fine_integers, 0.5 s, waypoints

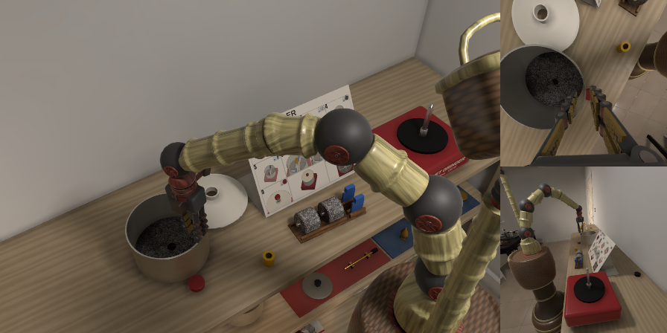R 621 225 193, -3 -5 -100, -98 -17 4, 28. Base. Camera -80 771 1360, 46 -51 -73, -75 -67 -1
62127,22498,19311,23576,-19861,177,2801,0,0,0

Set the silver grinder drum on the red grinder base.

61616,22061,9460,23771,-20037,707,2800,1,-1,0
